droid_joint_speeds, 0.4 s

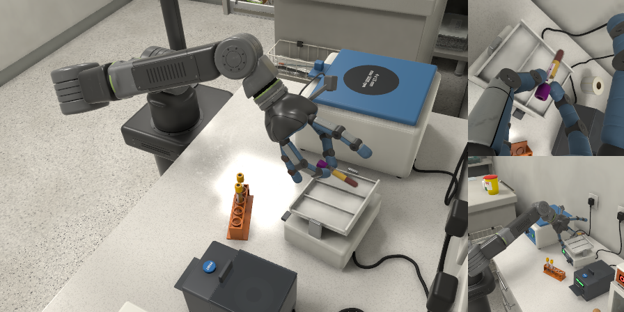R joints -88 -68 -69 104 95 -62 -60, 566 -237 1077, 72 -10 -69, -14 -99 1, 7, tips 0 -10 146, 90 0 145, 0 14 146, -90 0 145. Camera 723 -769 1628, -40 61 -69, 87 48 -9

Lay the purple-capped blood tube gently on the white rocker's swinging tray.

[0.00, -0.01, -0.02, 0.01, -0.01, 0.01, 0.00, 1.00, 0.000, 0.000, 0.000, 0.000, 0.000, 0.000, 0.000, 0.000, 0.000, 0.000, 0.000, 0.000]
